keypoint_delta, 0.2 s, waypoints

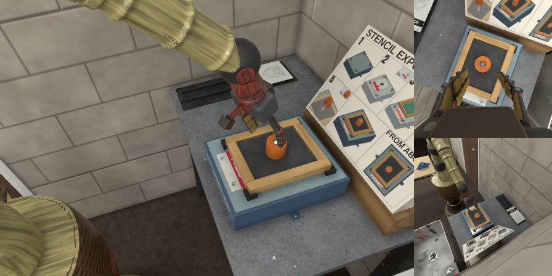R 105 571 538, 27 93 23, 64 0 -77, 76. Base. Camera 800, -6 73 68, 100 9 0

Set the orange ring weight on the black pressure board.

R484479487498501500498501500 B500500500
